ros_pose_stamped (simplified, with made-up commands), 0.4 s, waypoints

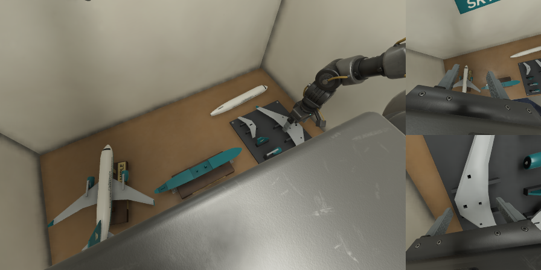R 343 -595 48, 0 0 -100, -3 100 0, 98. L 485 17 638, 50 5 -87, -37 -89 -26, 62. Base. Head -26 61. Camera 109 -29 765, 44 -21 -87, -44 -90 0
right_pose: {position: {x: 0.3435, y: -0.5952, z: 0.0485}, orientation: {x: -0.016, y: 1.000, z: 0.000, w: 0.001}}
right_gripper: {position: 0.0976}
left_pose: {position: {x: 0.4848, y: 0.0171, z: 0.6378}, orientation: {x: -0.942, y: 0.216, z: -0.245, w: 0.083}}
left_gripper: {position: 0.0619}
base: {forward: 0.0000, left: 0.0000, turn_left: 0.000}
head: {pan: -0.450, tilt: 1.059}

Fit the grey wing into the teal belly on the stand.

right_pose: {position: {x: 0.3438, y: -0.5953, z: 0.0343}, orientation: {x: -0.016, y: 1.000, z: 0.000, w: 0.001}}
left_pose: {position: {x: 0.4849, y: 0.0174, z: 0.6377}, orientation: {x: -0.942, y: 0.217, z: -0.244, w: 0.079}}
base: {forward: 0.0000, left: 0.0000, turn_left: 0.001}
